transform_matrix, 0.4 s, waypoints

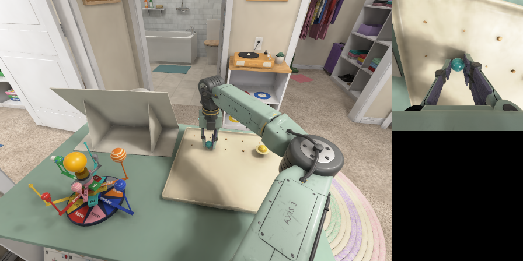R 804 -101 33, 0 0 -100, -5 -100 0, 26. Base. Camera 242 -6 531, 79 -6 -61, -7 -100 0
matrix: 0.999 -0.054 -0.003 0.804 -0.054 -0.999 -0.003 -0.101 -0.003 0.004 -1.000 0.033; gripper: 0.026
base: 0.000 0.000 0.000

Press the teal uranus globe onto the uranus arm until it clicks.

matrix: 0.999 -0.054 -0.002 0.804 -0.054 -0.999 -0.003 -0.100 -0.002 0.004 -1.000 0.059; gripper: 0.016
